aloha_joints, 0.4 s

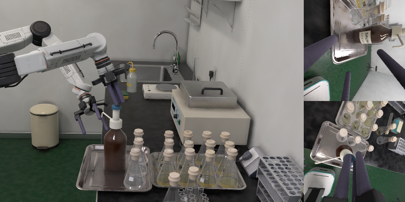R joints 108 28 82 74 51 101 125, 791 -164 1113, 40 -15 -90, 85 -31 43, 16. L joints 109 35 40 95 44 -21 -28, 694 37 915, 34 -80 -50, 20 -46 87, 116. Torso joints 734. Camera 760 -1649 1643, 10 94 -33, 99 -9 5
[1.909, 0.613, 0.697, 1.662, 0.766, -0.364, -0.497, 1.00, 1.886, 0.482, 1.423, 1.287, 0.890, 1.762, 2.179, 0.14, 0.734]

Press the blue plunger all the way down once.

[1.913, 0.614, 0.696, 1.664, 0.766, -0.364, -0.496, 1.00, 1.926, 0.462, 1.418, 1.248, 0.911, 1.802, 2.133, 0.15, 0.733]
